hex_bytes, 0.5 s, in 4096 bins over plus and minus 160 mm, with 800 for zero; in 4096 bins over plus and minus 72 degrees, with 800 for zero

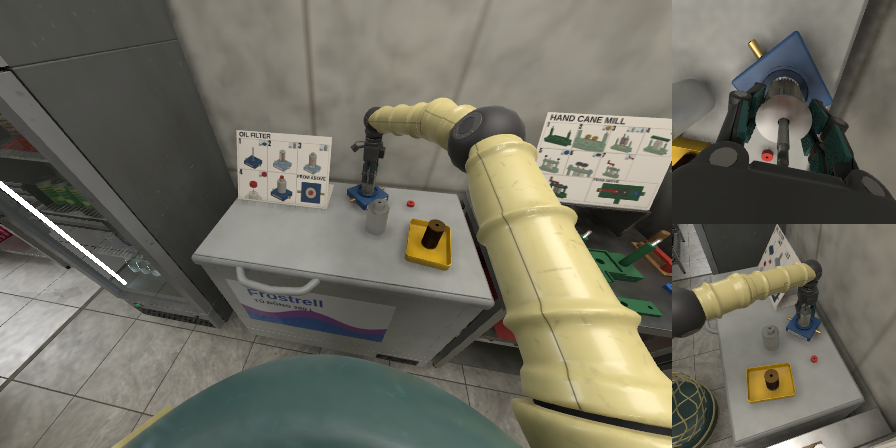R 145 532 835, 1 100 -1, 32 1 95, 56. Camera 656, 0 70 71, 100 0 0

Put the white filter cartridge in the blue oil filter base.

80080080080080080052C
